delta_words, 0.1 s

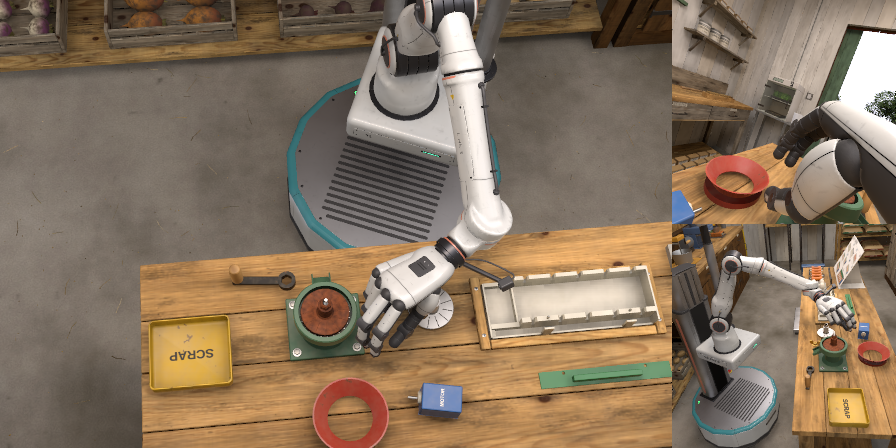R 133 1637 485, -37 75 -54, -74 -59 -32, 41, tips 22 35 177, 34 98 178, 9 98 178, -14 57 92, -31 57 82. Base. Camera 1764, 2 91 40, 100 -3 0

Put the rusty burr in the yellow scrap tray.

R left 17 up 34 away 31 tipnear 4 cw 7 tipright 10 close 1t500500500i500501500m500500500r500500502l500500502 B500500500
